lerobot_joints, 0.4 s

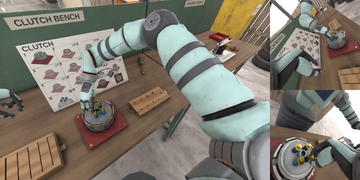R joints 114 31 -126 73 -27 76 43, 473 -40 127, 0 0 -100, -71 70 0, 11, tips 13 28 104, 20 51 105, 5 52 106. L joints 64 70 -41 113 111 -78 26, 478 175 222, 0 -1 -100, -61 79 -1, 5, tips 13 -27 105, 13 -52 106, 6 -37 62. Torso joints 272. Base. Head -29 41. Camera 119 -41 551, 60 -37 -71, -48 -87 5
{"right_j1.pos": 114.2, "right_j2.pos": 31.1, "right_j3.pos": -126.5, "right_j4.pos": 72.5, "right_j5.pos": -27.0, "right_j6.pos": 76.4, "right_j7.pos": 43.4, "right_grip.pos": 14, "right_thumb_x.pos": 13.1, "right_thumb_y.pos": 28.2, "right_thumb_z.pos": 104.1, "right_index_x.pos": 19.6, "right_index_y.pos": 51.4, "right_index_z.pos": 104.9, "right_middle_x.pos": 5.1, "right_middle_y.pos": 52.2, "right_middle_z.pos": 106.4, "left_j1.pos": 63.7, "left_j2.pos": 69.6, "left_j3.pos": -41.2, "left_j4.pos": 113.3, "left_j5.pos": 111.0, "left_j6.pos": -78.4, "left_j7.pos": 26.1, "left_grip.pos": 6, "left_thumb_x.pos": 12.8, "left_thumb_y.pos": -27.1, "left_thumb_z.pos": 104.5, "left_index_x.pos": 12.8, "left_index_y.pos": -51.9, "left_index_z.pos": 105.7, "left_middle_x.pos": 5.6, "left_middle_y.pos": -36.5, "left_middle_z.pos": 62.1, "t1.pos": 271.6, "forward.pos": 0.0, "left.pos": 0.0, "turn_left.pos": 0.0, "pan.pos": -29.2, "tilt.pos": 40.5}

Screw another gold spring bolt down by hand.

{"right_j1.pos": 112.6, "right_j2.pos": 28.6, "right_j3.pos": -125.2, "right_j4.pos": 67.9, "right_j5.pos": -33.4, "right_j6.pos": 85.4, "right_j7.pos": 34.1, "right_grip.pos": 6, "right_thumb_x.pos": 13.1, "right_thumb_y.pos": 28.4, "right_thumb_z.pos": 104.5, "right_index_x.pos": 19.7, "right_index_y.pos": 44.4, "right_index_z.pos": 105.3, "right_middle_x.pos": 5.2, "right_middle_y.pos": 50.4, "right_middle_z.pos": 104.9, "left_j1.pos": 63.9, "left_j2.pos": 69.4, "left_j3.pos": -41.4, "left_j4.pos": 113.2, "left_j5.pos": 110.9, "left_j6.pos": -78.6, "left_j7.pos": 26.4, "left_grip.pos": 6, "left_thumb_x.pos": 12.8, "left_thumb_y.pos": -27.5, "left_thumb_z.pos": 104.6, "left_index_x.pos": 12.5, "left_index_y.pos": -52.4, "left_index_z.pos": 105.6, "left_middle_x.pos": 5.5, "left_middle_y.pos": -36.5, "left_middle_z.pos": 61.9, "t1.pos": 271.5, "forward.pos": -0.2, "left.pos": 0.1, "turn_left.pos": 0.0, "pan.pos": -29.1, "tilt.pos": 40.5}
